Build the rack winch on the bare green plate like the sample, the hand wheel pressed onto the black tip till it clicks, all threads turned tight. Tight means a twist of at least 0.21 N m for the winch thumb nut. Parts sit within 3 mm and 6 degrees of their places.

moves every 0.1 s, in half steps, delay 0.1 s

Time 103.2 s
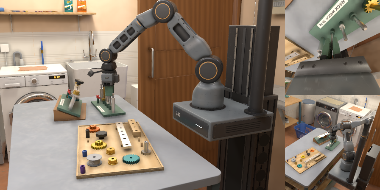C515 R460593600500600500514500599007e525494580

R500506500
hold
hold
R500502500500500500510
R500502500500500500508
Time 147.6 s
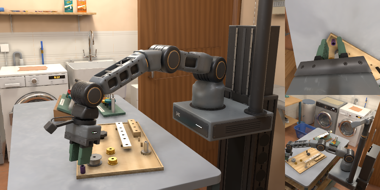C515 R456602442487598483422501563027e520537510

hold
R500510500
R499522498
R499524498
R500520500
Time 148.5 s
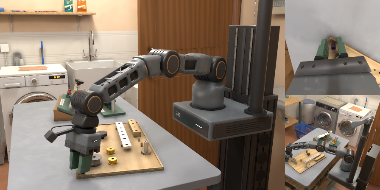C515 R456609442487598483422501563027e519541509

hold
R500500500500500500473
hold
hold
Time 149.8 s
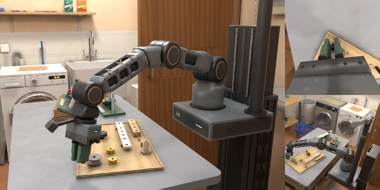C515 R456599449487598483423501564013e521523515

R502480606
R500488607502502499500
R499488610500502500500
R499486610500504500500
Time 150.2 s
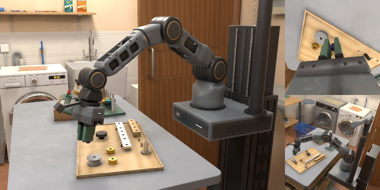C515 R455595476487598483424501565013e523507528

R499488610
R501488609502502499500
R500488607502504499500
R498488608
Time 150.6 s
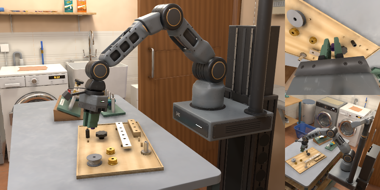C515 R455592497486598484426501567013e525497540

R498488608502502499500
R499488610502502499500
R500488607500504500500
R500488607
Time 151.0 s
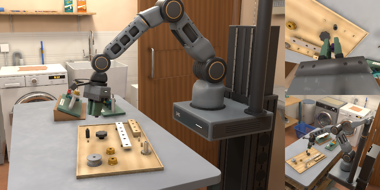C515 R455589524486598484427501569013e528492551

R498488608502504499500
R499488610
R499488610501502502500
R500488607501504502500
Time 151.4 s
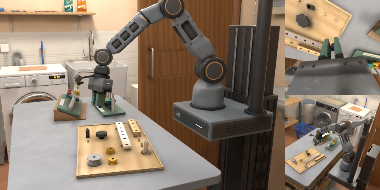C515 R455587545486598484429501570013e530489561

R500488607
R498488608502502499500
R498488608502504499500
R500490607
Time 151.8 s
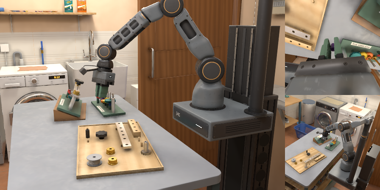C515 R455584569485598485430501572013e531488570

R501488609500502500500
R500488607500504500500
R499490606
R499498593
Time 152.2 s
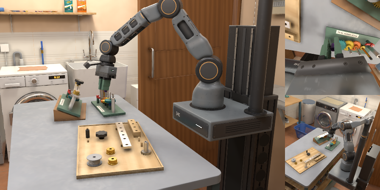C515 R455581593485598485432501573013e531490579

R500504577500502500500
R500510547
R500514520
R499512506
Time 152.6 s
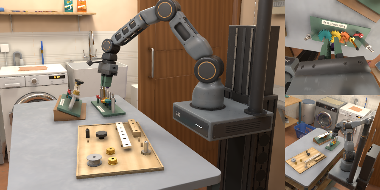C515 R455583607485598485433501574013e529493585

hold
hold
hold
hold
hold
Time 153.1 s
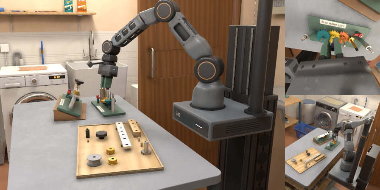C515 R455584607485598485433501574013e529493585

R502504499
R502510499
R500514500
R500518500
R500522500
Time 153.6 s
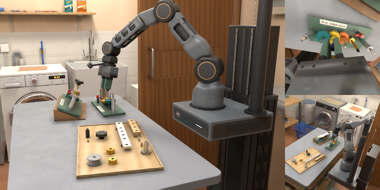C515 R455586607485598485433501574013e528494585

R500528500
R500532500
R500528500
R499520498
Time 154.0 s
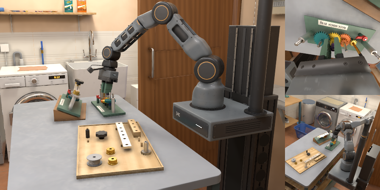C515 R455592607485598485433501574013e525496586

R499510498
R502506499
hold
hold
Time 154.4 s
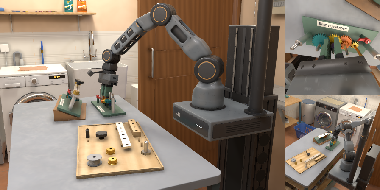C515 R455595607485598485433501574013e525497586

hold
R500500500502502499510
R500500500502502499509
R500500500500500500500
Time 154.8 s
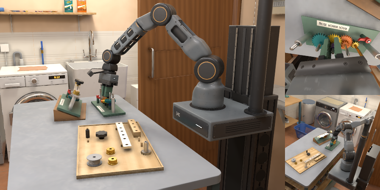C515 R455595607485598486433501575013e525497586

hold
hold
hold
R500486500
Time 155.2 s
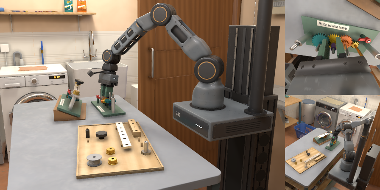C515 R455595607485598486433501574022e525497586

R498464501
R500442490500502500500
R500426473499506498500
R502438446499512496500
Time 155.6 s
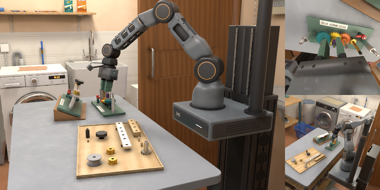C515 R455581603485598486436501577022e529492583

R505470419501518494500
R504498402501522494538
R504510395498524494500
R505514396498524494500
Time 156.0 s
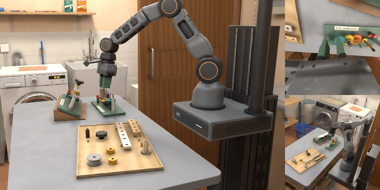C515 R456581581488599488450504586029e533488574

R505514399498524494500
R506514398498524494500
R506516398501524494500
R505516396501524494500
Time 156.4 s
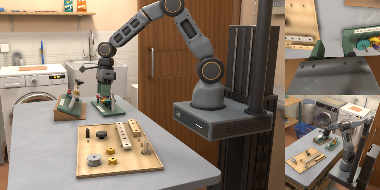C515 R458584559490599491467506594060e532487565

R505516396499524496500
R505514396499526496500
R506514398499526496500
R506516398499524496500
